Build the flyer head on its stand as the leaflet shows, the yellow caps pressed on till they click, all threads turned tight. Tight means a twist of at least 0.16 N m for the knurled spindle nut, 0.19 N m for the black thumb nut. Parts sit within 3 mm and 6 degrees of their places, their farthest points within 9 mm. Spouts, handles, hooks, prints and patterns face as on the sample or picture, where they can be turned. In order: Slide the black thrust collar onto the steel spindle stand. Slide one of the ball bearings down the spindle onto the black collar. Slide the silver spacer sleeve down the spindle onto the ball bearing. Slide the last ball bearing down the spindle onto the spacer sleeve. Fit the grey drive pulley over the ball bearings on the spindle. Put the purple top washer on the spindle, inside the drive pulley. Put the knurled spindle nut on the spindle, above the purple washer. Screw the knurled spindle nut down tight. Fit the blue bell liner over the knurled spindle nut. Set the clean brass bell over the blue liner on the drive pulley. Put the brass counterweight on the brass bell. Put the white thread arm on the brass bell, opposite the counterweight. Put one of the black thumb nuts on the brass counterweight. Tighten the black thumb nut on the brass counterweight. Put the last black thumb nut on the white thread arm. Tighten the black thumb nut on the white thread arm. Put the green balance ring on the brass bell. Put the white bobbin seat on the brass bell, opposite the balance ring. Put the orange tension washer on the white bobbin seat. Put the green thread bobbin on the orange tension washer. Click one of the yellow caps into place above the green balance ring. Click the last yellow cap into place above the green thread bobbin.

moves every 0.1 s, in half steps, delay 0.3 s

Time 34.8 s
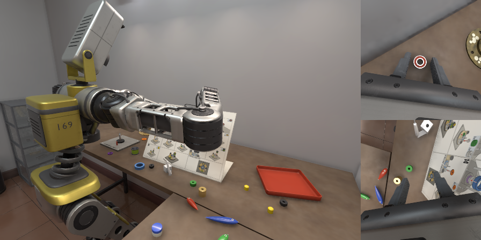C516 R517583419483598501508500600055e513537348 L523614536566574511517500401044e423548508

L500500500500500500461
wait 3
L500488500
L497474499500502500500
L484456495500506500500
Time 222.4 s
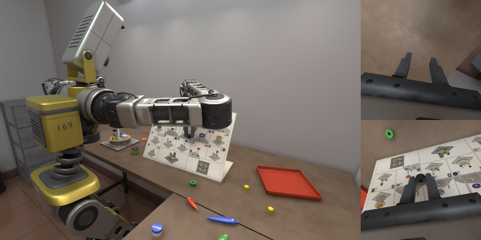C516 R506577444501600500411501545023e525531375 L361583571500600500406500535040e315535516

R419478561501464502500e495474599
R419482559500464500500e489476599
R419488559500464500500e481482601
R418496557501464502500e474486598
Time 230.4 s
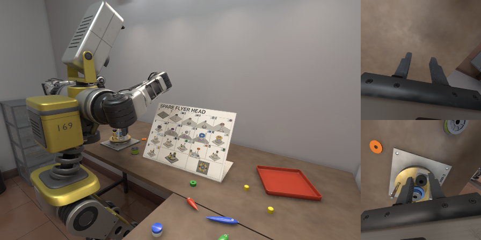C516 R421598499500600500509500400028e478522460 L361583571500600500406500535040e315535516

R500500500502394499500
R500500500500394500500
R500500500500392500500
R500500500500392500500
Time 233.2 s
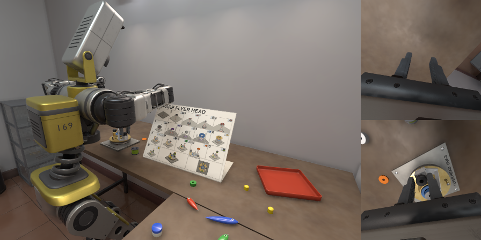C516 R421598499500600500429500430028e482535460 L361583571500600500406500535040e315535516

hold
hold
hold
hold
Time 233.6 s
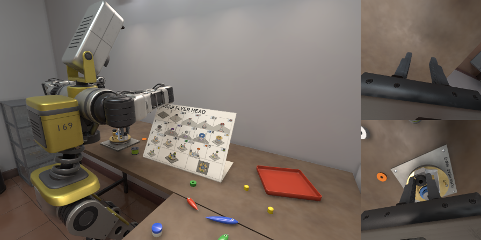C516 R421598499500600500430500429023e482535460 L361583571500600500406500535040e315535516

hold
R500500500500528500500
R500500500500558500500
R500500500500582500500
R503500501500598500500
R503500501500606500500
R503500501499608498500
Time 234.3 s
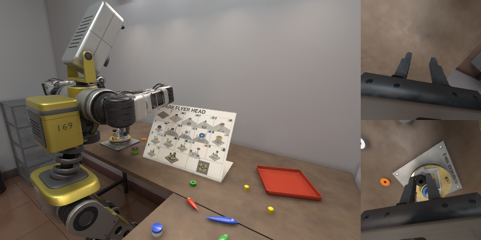C516 R421598499500600500412500452023e481535460 L361583571500600500406500535040e315535516

R503500501499608498500
R503500501500608500500
R503500501500608500500
R504500501500608500500e498488501
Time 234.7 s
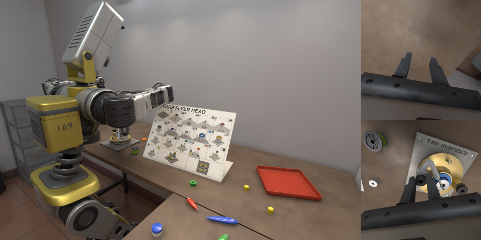C516 R421598499500600500404500529023e481534461 L361583571500600500406500535040e315535516

R504500501500608500500
R504500499499608498500
R504500499499608498500
R504500499500608500500
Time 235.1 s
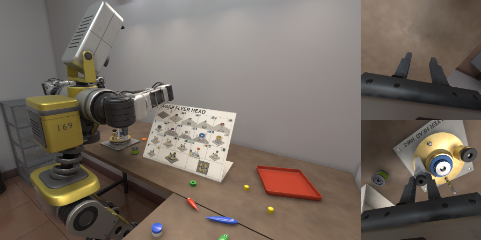C516 R421598499500600500456500590023e481532460 L361583571500600500406500535040e315535516

R504500499500608500500
R504500499497608499500
R504500499497608499500
R503500497500608500500
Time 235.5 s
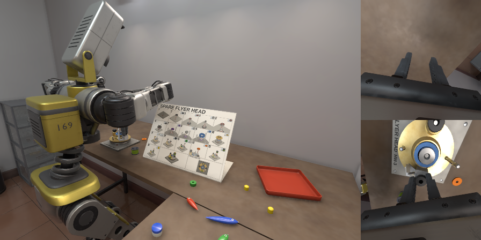C516 R421598499499600500535500594023e481531460 L361583572500600500406500535040e315535516

R503500497500608500500
R503500497498608501500
R503500497498608501500
R501500497498608501500e496484499
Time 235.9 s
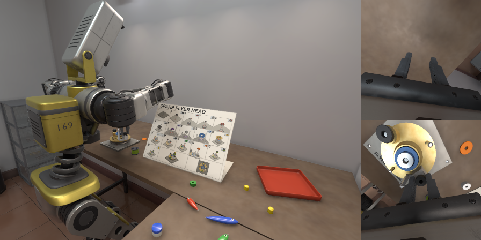C516 R421598499499600501592500539023e481529460 L361583572500600500406500535040e315535516

R501500497498608501500
R501500497498608501500
R501500497498608501500
R501500497500608500500
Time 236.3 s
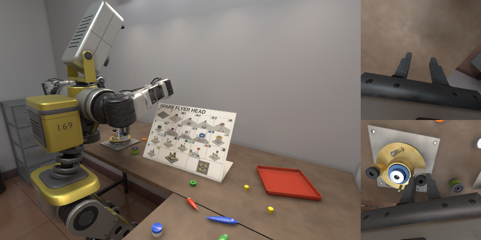C516 R421598499500600501591501459023e480526460 L361583571500600500406500535040e315535516

R501500497500608500500
R500500500500604500500
R500500500500588500500
R500500500500568500500
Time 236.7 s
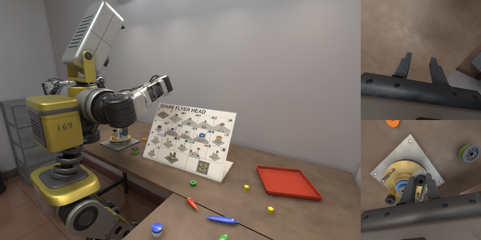C516 R421599499500600501533501405023e479523460 L361583571500600500406500535040e315535516

R500500500500540500500
hold
hold
hold
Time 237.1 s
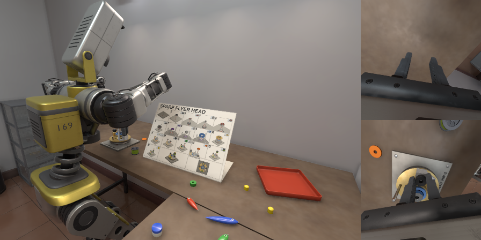C516 R421599499500600500474500404023e478521460 L361583571500600500406500535040e315535516

R500500500500500500510
R501500502500500500505
hold
hold
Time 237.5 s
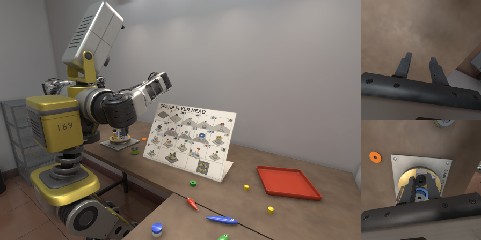C516 R421599499500600500471500404027e478521460 L361583571500600500406500535040e315535516

R499500498500484500500
R500500500500458500500
R500500500500432500500
R500500500500410500500
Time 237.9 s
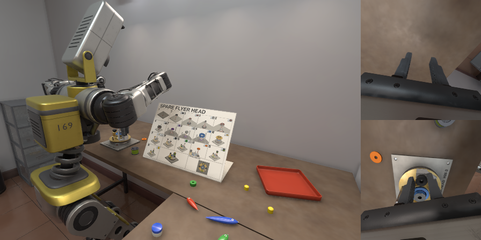C516 R421599499500600500476500403028e478521460 L361583571500600500406500535040e315535516

R500500500500398500500
R500500500500394500500
R502500499500392500500
R500500500500392500500
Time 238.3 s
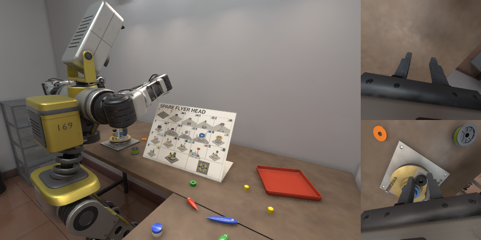C516 R421599499500600500538500407028e479524460 L361583571500600500406500535040e315535516

R500500500500392500500
R500500500500392500500
R500500500500392500500
R500500500500392500500
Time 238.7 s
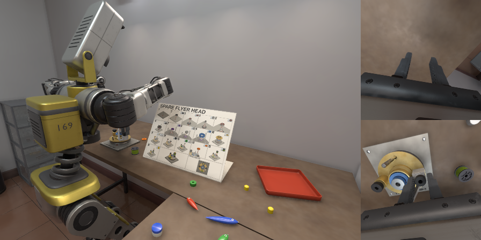C516 R421599499500600500593500464028e480527460 L361583571500600500406500535040e315535516

R500500500500392500500
R500500500500392500500
R500500500500392500500
R500500500500392500500
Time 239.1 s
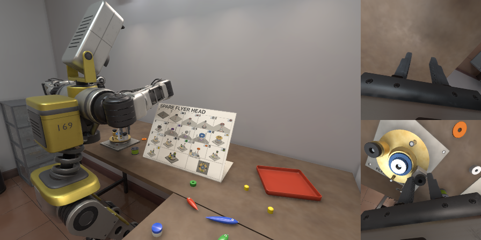C516 R421599499500600500590500544028e480529460 L361583571500600500406500535040e315535516

R500500500500392500500
R500500500500392500500
R500500500500392500500
R500500500500392500500
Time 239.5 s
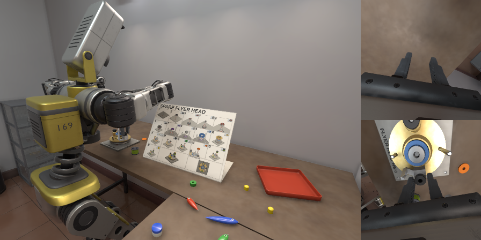C516 R421598499500600500529500596028e481531460 L361583571500600500406500535040e315535516

R500500500500392500500
R500500500500392500500
R500500500500394500500
R500500500500394500500
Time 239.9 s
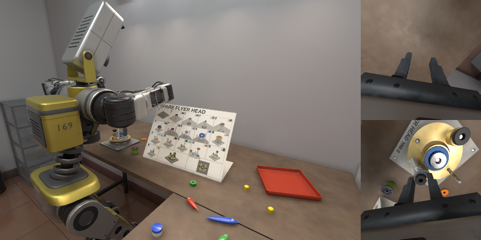C516 R421598499500600500450500587028e481533460 L361583571500600500406500535040e315535516

R500500500500392500500
R500500500500392500500
R500500500499392498500
R500500500499392498500
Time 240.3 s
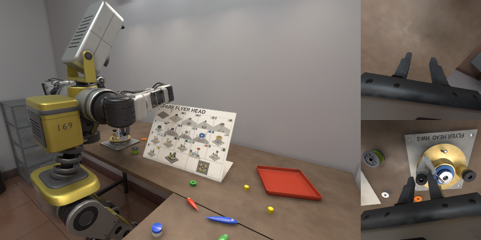C516 R421598499500600500403500524028e481534460 L361583571500600500406500535040e315535516

R500500500500402500500
R500500500500420500500
R500500500500446500500
R500500500500476500500
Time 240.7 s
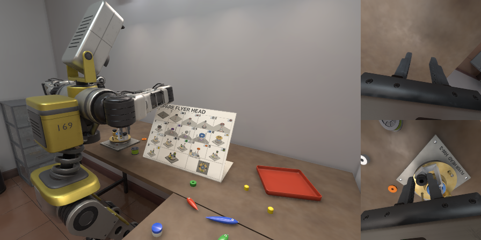C516 R421598499500600500415500448028e481535460 L361583571500600500406500535040e315535516

R500500500500494500500
hold
R500500500500500500472
hold
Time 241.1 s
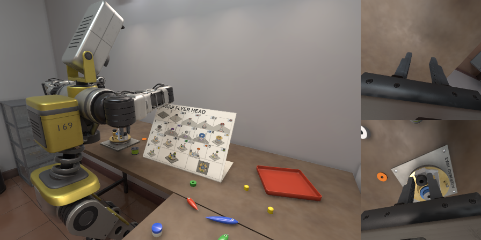C516 R421598499500600500430500428028e482535460 L361583571500600500406500535040e315535516

hold
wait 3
R501500502500528500500
R501500502500558500500
R501500502500582500500
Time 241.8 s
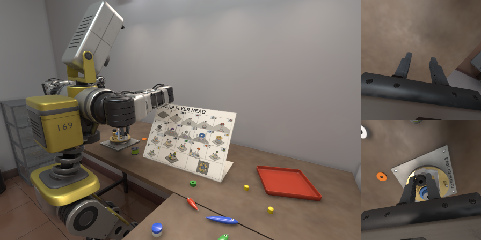C516 R421598499500600500431500428023e481535460 L361583571500600500406500535040e315535516

R503500501500600500500
R503500501500608500500
R503500501500610500500
R503500501500610500500
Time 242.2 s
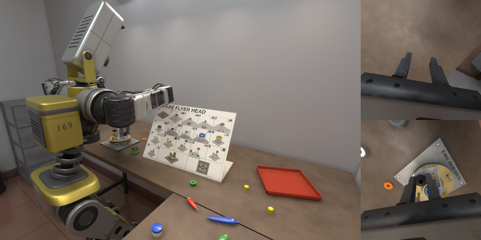C516 R421599499500600500405500468023e481535460 L361583571500600500406500535040e315535516

R503500501500610500500
R503500501500610500500
R504500501500610500500
R504500501500608500500e498490501
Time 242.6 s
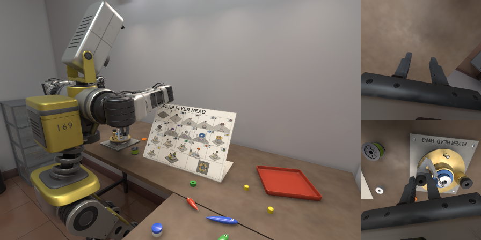C516 R421599499500600500412500547023e481534461 L361583571500600500406500535040e315535516

R504500501499608498500
R504500501499610498500
R506500500499610498500
R506500498499610498500
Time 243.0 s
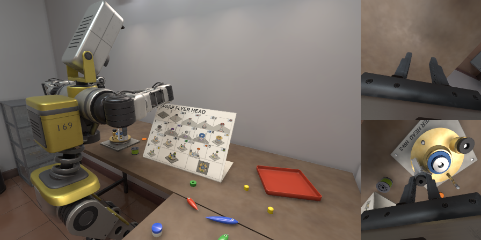C516 R421599499499600500473500596023e481532461 L361583571500600500406500535040e315535516

R506500498499610498500
R506500498499610498500
R504500499497608499500
R504500499497608499500
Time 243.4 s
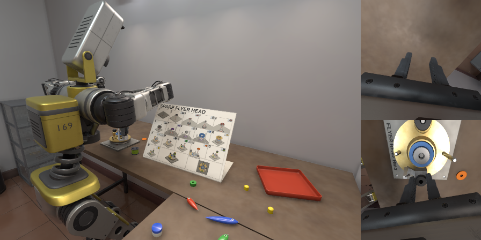C516 R421599499499600500553500585023e481531460 L361583572500600500406500535040e315535516

R503500497500610500500
R503500497500610500500
R503500497498608501500
R501500497498608501500e496482499
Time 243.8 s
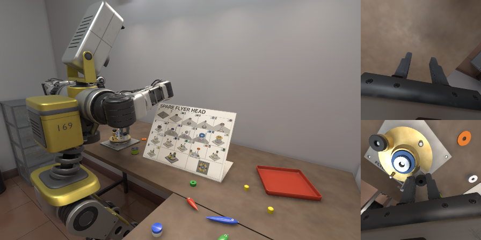C516 R421599499499600500598500520023e480529460 L361583571500600500406500535040e315535516

R501500497498610501500
R501500497500610500500
R501500497500608500500
R502500499498608501500
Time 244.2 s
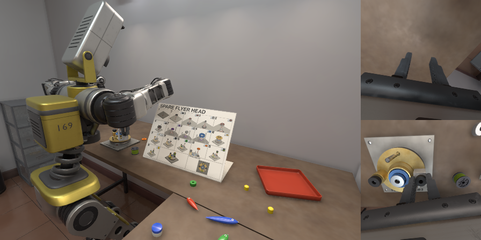C516 R421599499499600501582501442023e480526460 L361583572500600500406500535040e315535516

R500500500500604500500
R500500500500590500500
R500502500500570500500
R500500500500540500500
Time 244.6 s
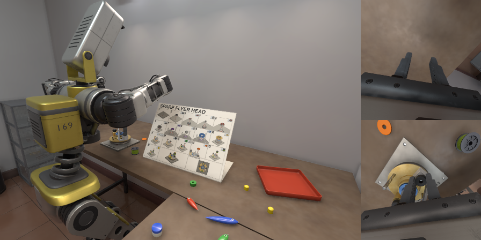C516 R421599499500600500513500401023e479523460 L361583571500600500406500535040e315535516

hold
hold
R500500500500500500510
R501500502500500500505
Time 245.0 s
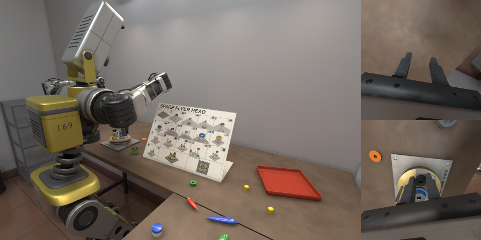C516 R421599499500600500471500404023e478522460 L361583571500600500406500535040e315535516

hold
hold
R499502498500494500500
R500500500500472500500
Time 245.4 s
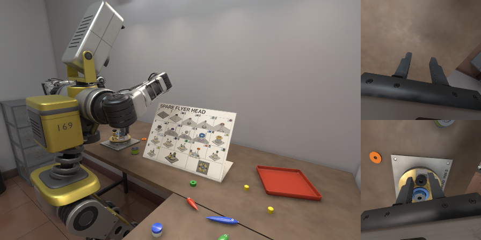C516 R421599499500600501471501404028e478522460 L361583571500600500406500535040e315535516

R500500500500446500500
R500500500500420500500
R500500500500400500500
R500500500500394500500
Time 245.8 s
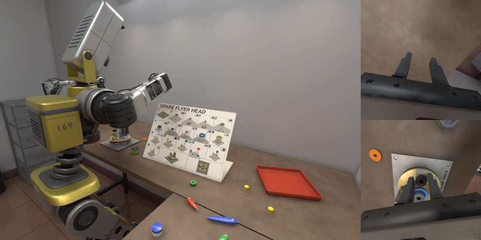C516 R421599499500600501485501401028e478523460 L361583571500600500406500535040e315535516

R500500500500394500500
R500500500500392500500
R500500500500392500500
R500500500500392500500
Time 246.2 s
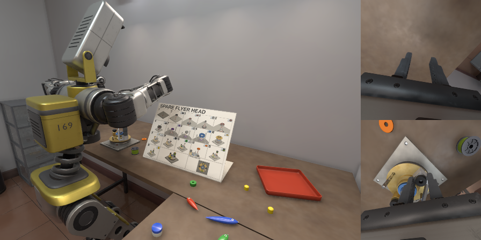C516 R421599499500600500556500417028e480526460 L361583571500600500406500535040e315535516

R500500500500392500500
R500500500500392500500
R500500500500392500500
R500500500500392500500
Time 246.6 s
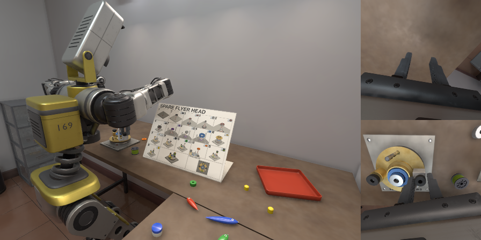C516 R421599499500600500599500484028e480529460 L361583571500600500406500535040e315535516

R500500500501392502500
R500500500501392502500
R500500500500392500500
R500500500500392500500
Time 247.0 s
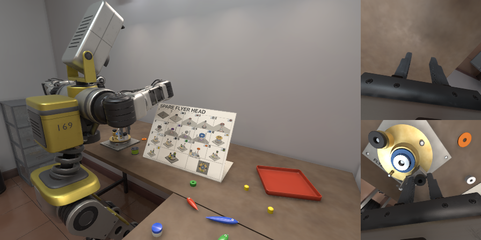C516 R421599499500600499579500561028e481531460 L361583571500600500406500535040e315535516

R500500500500392500500
R500500500500392500500
R500500500500392500500
R500500500500392500500
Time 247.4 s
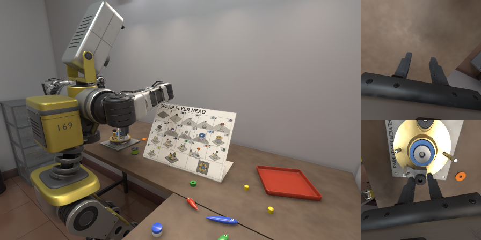C516 R421599499500600499509501600028e481532460 L361583571500600500406500535040e315535516

R500500500500392500500
R500500500500392500500
R500500500500392500500
R500500500500394500500
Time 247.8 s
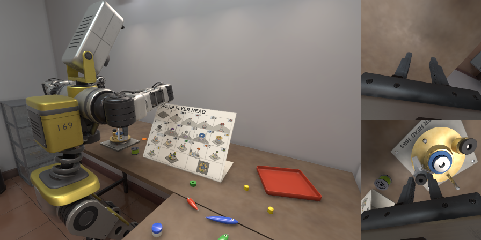C516 R421599499500600499434501575028e481534461 L361583571500600500406500535040e315535516

R500500500500394500500
R500500500500392500500
R500500500500394500500
R500500500500410500500
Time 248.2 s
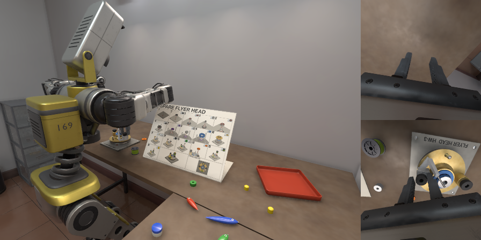C516 R421599499501600500400501503028e481535460 L361583571500600500406500535040e315535516

R500500500500432500500
R500500500500462500500
R500500500500486500500
hold
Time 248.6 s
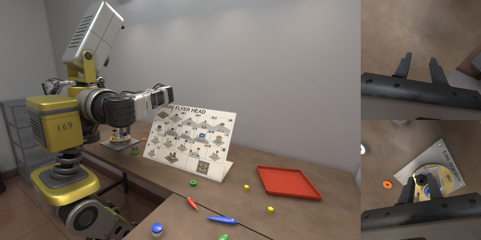C516 R421599499500600500423500436028e481535460 L361583571500600500406500535040e315535516

R500500500500500500472
hold
hold
R503500501500502500500
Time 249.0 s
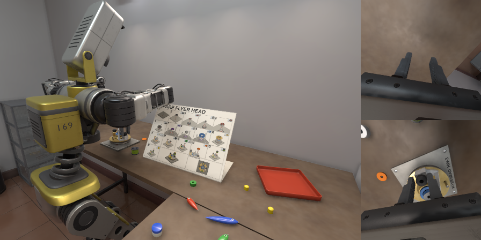C516 R421599499500600500431500428027e481535460 L361583571500600500406500535040e315535516

hold
hold
R503500501500528500500
R503500501500556500500
R503500501500580500500
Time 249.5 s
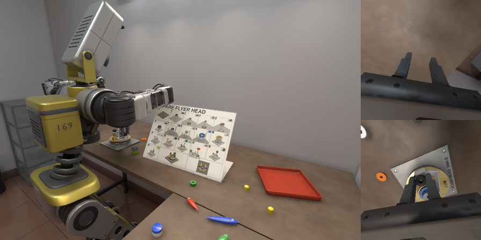C516 R421599499500600500430500428023e481535460 L361583571500600500406500535040e315535516

R503500501500598500500
R503500501500606500500
R503500501500608500500
R503500501500608500500
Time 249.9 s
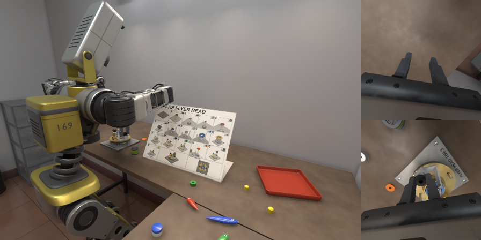C516 R421599499500600500403500476023e481535460 L361583571500600500406500535040e315535516

R503500503500608500500
R505500503500608500500
R504500501500608500500
R504500501500608500500e498488501
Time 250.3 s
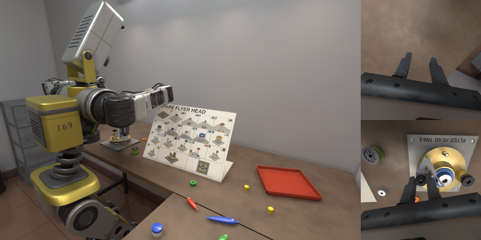C516 R421599499500600500415500553023e481534461 L361583571500600500406500535040e315535516

R504500501499608498500
R504500501499608498500
R504500501499608498500
R504500501499608498500
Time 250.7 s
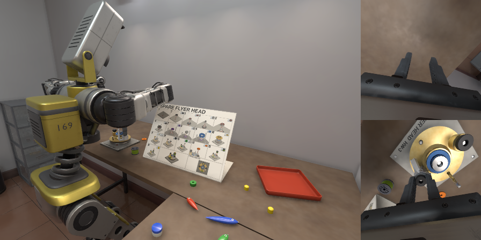C516 R421599499500600500479500598023e481533461 L361583571500600500406500535040e315535516

R504500501499608498500
R504502501499608498500
R504502499500608500500
R504502499500608500500
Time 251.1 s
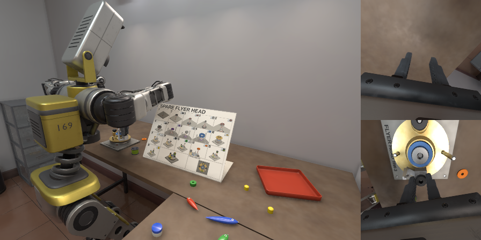C516 R421599499500600500556500583023e481531461 L361583571500600500406500535040e315535516

R504500499498608501500
R504500499498608501500
R504500499498608501500
R504500499499608498500
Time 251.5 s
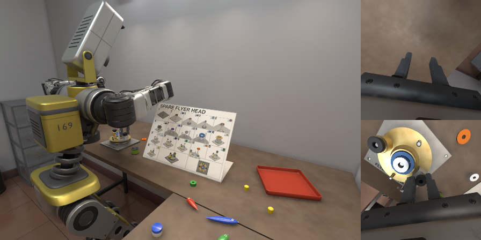C516 R421599499499600500599501517023e481530460 L361583571500600500406500535040e315535516

R502500499499608498500
R502502499500608500500
R502502499500608500500
R502502499500606500500e492484501
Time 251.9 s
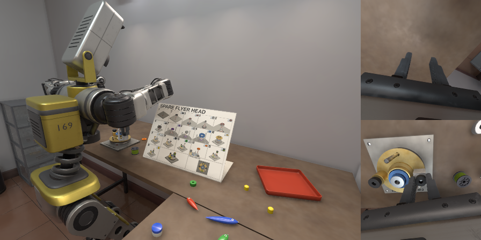C516 R421599499500600500581500441023e480528460 L361583571500600500406500535040e315535516

R502502499500602500500
R502502499500588500500
R502502499500568500500
R503502501500538500500
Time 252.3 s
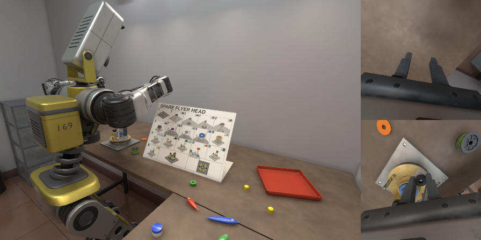C516 R421599499500600501514501401023e479524460 L361583571500600500406500535040e315535516

hold
R503502501500502500500
hold
R503502501500502500500
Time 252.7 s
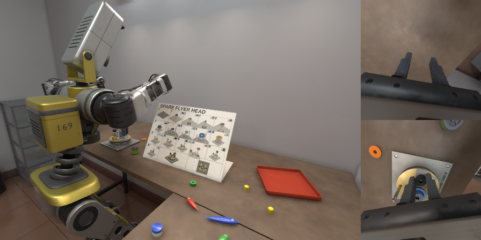C516 R421599499500600501482501402023e478523460 L361583571500600500406500535040e315535516

R503502501500520500500
R503502501500536500500
R503500501500526500500
hold
